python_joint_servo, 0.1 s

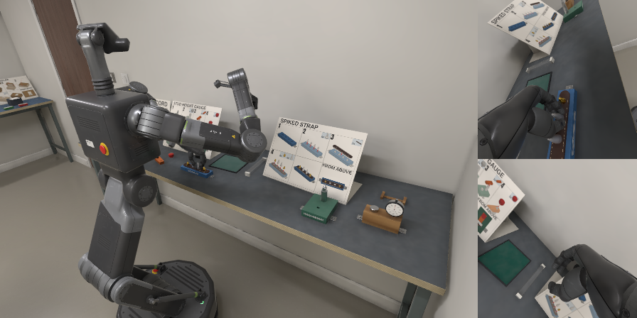R joints 56 47 -28 113 59 -97 26, 478 -252 302, 0 1 -100, 97 25 0, 24, tips 15 27 124, 24 66 125, 7 66 125, -10 40 66, -21 39 59. L joints 88 22 -125 113 32 -36 68, 353 -19 40, 0 1 -100, -53 85 1, 6, tips 15 -36 124, 23 -56 126, 6 -58 125, -10 -42 56, -22 -41 51. Torso joints 390. Base. Camera -498 -951 699, 70 55 -45, 58 -81 -7
right.servo_j([0.976, 0.825, -0.494, 1.964, 1.035, -1.695, 0.453])
right.gripper.move(0.024)
right.move_thumb(0.015, 0.027, 0.124)
right.move_index(0.024, 0.066, 0.125)
right.move_middle(0.007, 0.066, 0.125)
right.move_ring(-0.010, 0.040, 0.066)
right.move_little(-0.021, 0.039, 0.059)
left.servo_j([1.542, 0.381, -2.183, 1.977, 0.558, -0.625, 1.182])
left.gripper.move(0.006)
left.move_thumb(0.015, -0.036, 0.124)
left.move_index(0.023, -0.056, 0.126)
left.move_middle(0.006, -0.058, 0.125)
left.move_ring(-0.010, -0.042, 0.056)
left.move_little(-0.022, -0.041, 0.051)
torso.move(0.390)
base.move(0.000, 0.000, 0.000)

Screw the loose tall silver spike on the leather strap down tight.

right.servo_j([0.977, 0.826, -0.493, 1.965, 1.036, -1.696, 0.454])
right.move_little(-0.022, 0.039, 0.059)
left.servo_j([1.680, 0.306, -2.349, 1.897, 0.684, -0.283, 0.962])
left.gripper.move(0.000)
left.move_thumb(0.015, -0.046, 0.121)
left.move_index(0.022, -0.052, 0.124)
left.move_middle(0.006, -0.053, 0.123)
left.move_ring(-0.011, -0.042, 0.056)
left.move_little(-0.021, -0.040, 0.051)
